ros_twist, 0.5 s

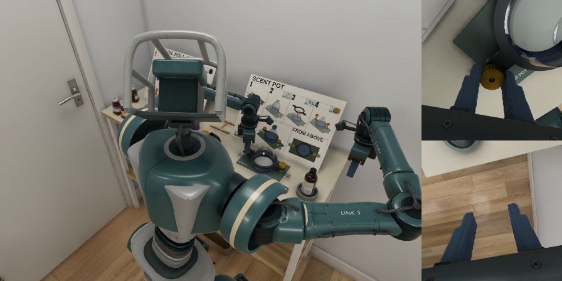R 496 -290 172, 0 0 -100, 99 13 0, 40. L 452 111 54, -1 0 -100, -77 -64 1, 26. Base. Camera -297 -415 855, 54 54 -64, 69 -72 -2

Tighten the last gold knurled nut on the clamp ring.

right_twist: {linear: {x: 0.000, y: 0.000, z: 0.000}, angular: {x: 0.00, y: 0.00, z: 0.00}}
right_gripper: {position: 0.040}
left_twist: {linear: {x: 0.000, y: 0.000, z: 0.000}, angular: {x: 0.01, y: 0.01, z: 0.14}}
left_gripper: {position: 0.041}
cmd_vel: {linear: {x: 0.000, y: 0.000}, angular: {z: 0.000}}
